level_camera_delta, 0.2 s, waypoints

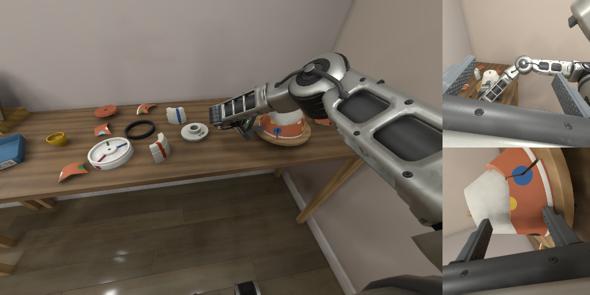R 173 332 503, 87 31 38, -29 95 -12, 73. L -182 -86 170, 93 7 35, 32 24 -92, 110. Base. Head -10 44. Camera 433, 0 69 72, 100 0 0

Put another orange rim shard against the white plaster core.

R506500502 L500500500 B500500500 E500500
